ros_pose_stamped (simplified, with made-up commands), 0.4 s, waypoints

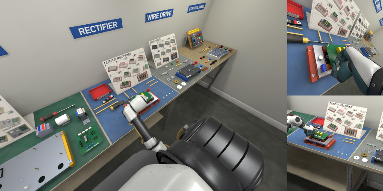R 422 -312 81, 6 -6 -100, 75 -66 9, 1, tips 17 35 107, 18 58 108, 7 44 74, -10 40 66, -22 39 60. Base. Head -39 48. Camera 51 -53 698, 52 -42 -74, -63 -77 0
pose: {position: {x: 0.4223, y: -0.3124, z: 0.0814}, orientation: {x: 0.911, y: 0.411, z: 0.016, w: 0.041}}
gripper: {position: 0.0011}
thumb: {thumb_x: 0.0171, thumb_y: 0.0346, thumb_z: 0.1068}
index: {index_x: 0.0183, index_y: 0.0578, index_z: 0.1080}
middle: {middle_x: 0.0067, middle_y: 0.0435, middle_z: 0.0741}
ring: {ring_x: -0.0099, ring_y: 0.0403, ring_z: 0.0662}
little: {little_x: -0.0217, little_y: 0.0391, little_z: 0.0598}
base: {forward: 0.0000, left: 0.0000, turn_left: 0.000}
head: {pan: -0.685, tilt: 0.838}

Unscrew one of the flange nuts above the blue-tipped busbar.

pose: {position: {x: 0.4227, y: -0.3131, z: 0.0811}, orientation: {x: 0.911, y: 0.411, z: 0.016, w: 0.041}}
gripper: {position: 0.0000}
thumb: {thumb_x: 0.0191, thumb_y: 0.0427, thumb_z: 0.1018}
index: {index_x: 0.0204, index_y: 0.0484, index_z: 0.1024}
middle: {middle_x: 0.0067, middle_y: 0.0435, middle_z: 0.0711}
ring: {ring_x: -0.0099, ring_y: 0.0403, ring_z: 0.0632}
little: {little_x: -0.0207, little_y: 0.0391, little_z: 0.0568}
